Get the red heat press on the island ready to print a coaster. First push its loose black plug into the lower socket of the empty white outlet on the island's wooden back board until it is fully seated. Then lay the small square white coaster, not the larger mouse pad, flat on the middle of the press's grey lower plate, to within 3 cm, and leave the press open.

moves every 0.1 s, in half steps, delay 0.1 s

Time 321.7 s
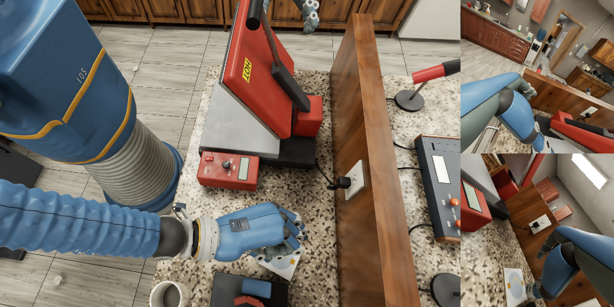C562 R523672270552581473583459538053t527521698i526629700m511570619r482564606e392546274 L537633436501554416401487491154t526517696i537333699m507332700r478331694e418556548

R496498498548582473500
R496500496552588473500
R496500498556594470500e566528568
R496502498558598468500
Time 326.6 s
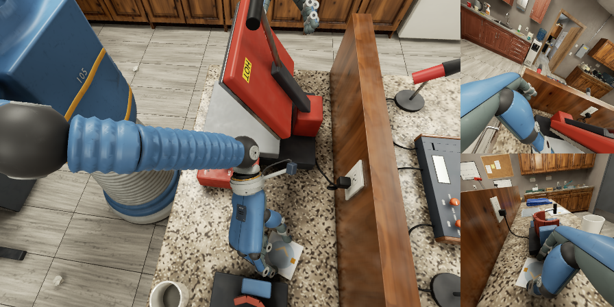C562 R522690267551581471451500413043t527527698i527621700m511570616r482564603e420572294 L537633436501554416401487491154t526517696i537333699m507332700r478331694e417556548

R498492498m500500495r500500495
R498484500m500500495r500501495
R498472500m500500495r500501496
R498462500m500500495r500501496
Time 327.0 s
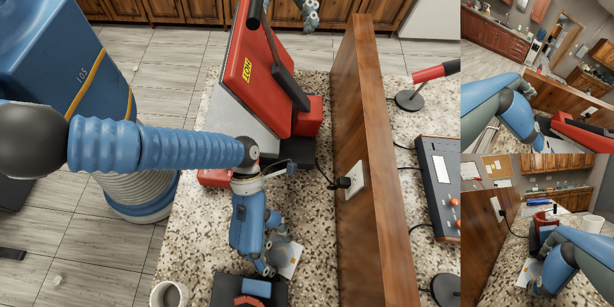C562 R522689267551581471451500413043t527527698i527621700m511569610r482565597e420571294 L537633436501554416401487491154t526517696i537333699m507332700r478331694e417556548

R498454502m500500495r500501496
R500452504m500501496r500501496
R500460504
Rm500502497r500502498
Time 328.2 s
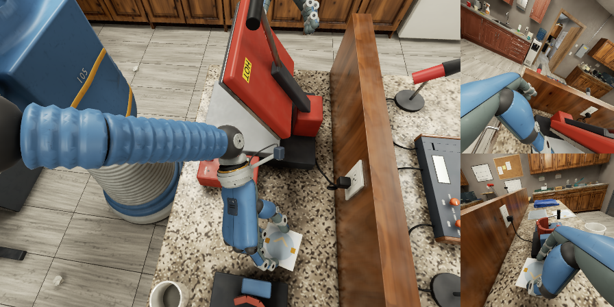C562 R518676273560578482467503406044t527527698i527620700m511572601r481568590e409557287 L537633436500554416401487491154t526517696i537333699m507332700r478331694e417556548

R445452554509448487500
R446452558509448487500
R446454562509448487500
R446452568507448490500
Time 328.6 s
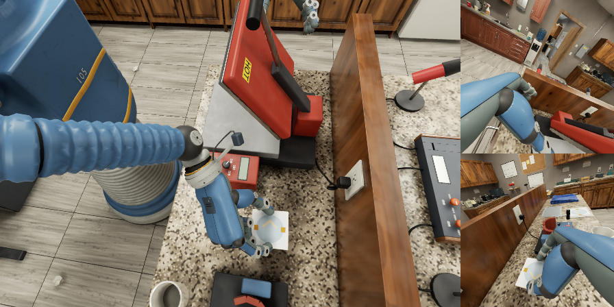C562 R511669283567574502495508400044t527527698i527620700m511572601r481568590e395548276 L537633436500554416401487491154t526517696i537333699m507332700r478331694e418556548

R447452575507448490500
R447450587505446490500
R448450601505446490500
R453452617503450492500e447496459
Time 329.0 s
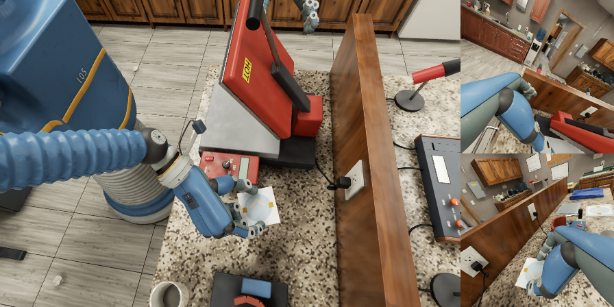C562 R504663294568570520519510402044t527527698i527620700m511572601r481568590e385545268 L537633436500554416401487491154t526517696i537333699m507332700r478331694e418556548

R456456631502454494500e471494480
R465462642500462496500e501486512
R473470650498470500500e529476544
R482478655496480502500
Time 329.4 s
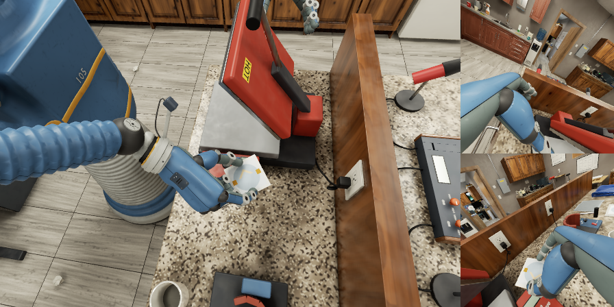C562 R498657314564568536541509409044t527527698i527620700m511572601r481568590e378543264 L537633436500554416401487491154t526517696i537333699m507332700r478331694e418556548

R490486661492488506500
R496494663491496509500
R502500664489502511500
R504504664487508511500
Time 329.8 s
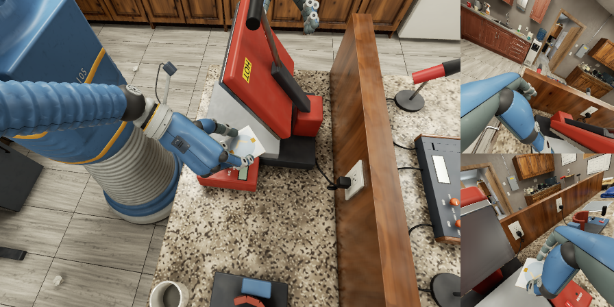C562 R497655341560572536545507411044t527527698i527620700m511572601r481568590e390535285 L537633436500554416401487491154t526517696i537333699m507332700r478331694e418556548

R506506664487510511500e592486691
R506510662487510511500e584500685
R506518656487510511500e575516674
R502530632489508511500
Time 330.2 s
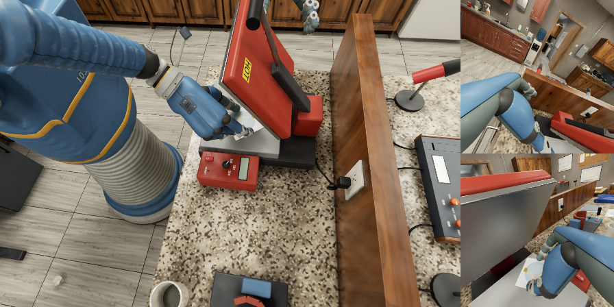C562 R498656361558577527540503408044t527527698i527620700m511572601r481568590e400532306 L537633436500554416401487491154t526517696i537333699m507332700r478331694e418556548

R502540602492506506500
R498548566496502504500
R498546536
R497540514
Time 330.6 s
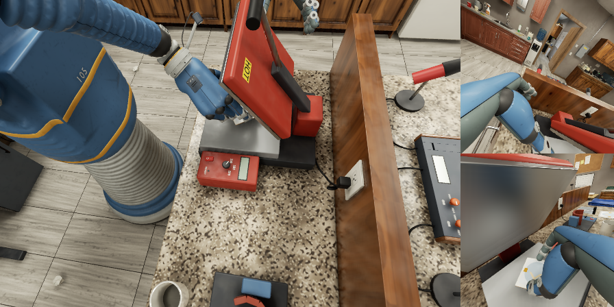C562 R499663377555581521536499407044t527527698i527620700m511572601r481568590e408535327 L537633436501554416401487491154t526517696i537333699m507332700r478331694e418555547

R498530502 L496496496
R498518500
hold
R498502500500500500500
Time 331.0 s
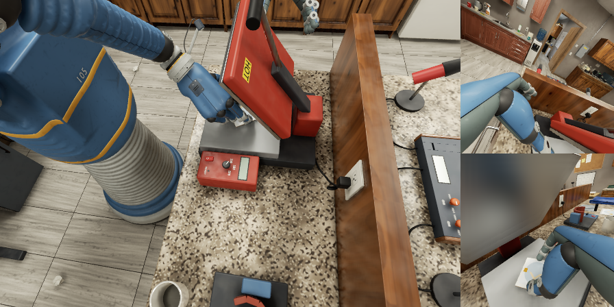C562 R499668378555581522537500407044t527527698i527620700m511572601r481568590e411539330 L537633436501554416401487491154t526517696i537333699m507332700r478331694e418555547

hold
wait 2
Rr500501500
Rt500506499i501494499m500499504r500499503
Rt499501500i500501500m500499509r500496510
